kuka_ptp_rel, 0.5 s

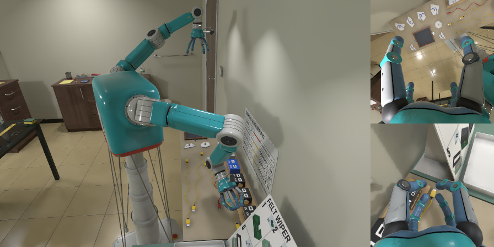R joints 69 55 -127 105 51 -89 -46, 311 -504 107, 0 -82 -58, -69 41 -59, 29, tips 0 -24 122, 18 0 122, 0 18 122, -18 0 122. L joints 122 39 -88 38 -64 115 -62, 530 217 652, 0 0 -100, 0 -100 0, 126, tips 0 73 123, 73 0 123, 0 -73 123, -73 0 123. Torso joints 604. Base. Camera -162 -1034 868, 38 81 -45, 90 -44 -4

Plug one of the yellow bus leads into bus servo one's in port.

R: PTP_REL {A1 -2.85, A2 -3.76, A3 -0.68, A4 -5.56, A5 0.01, A6 0.08, A7 0.02}
R: GRIP(33.3)
R: SET_thumb({thumb_x 0.0, thumb_y -6.9, thumb_z 3.7})
R: SET_index({index_x 12.7, index_y 0.0, index_z 6.0})
R: SET_middle({middle_x 0.0, middle_y 13.3, middle_z 6.0})
R: SET_ring({ring_x -13.3, ring_y 0.0, ring_z 6.0})
L: PTP_REL {A1 0.02, A2 -0.18, A3 -0.03, A4 -0.38, A5 -0.05, A6 0.10, A7 -0.19}
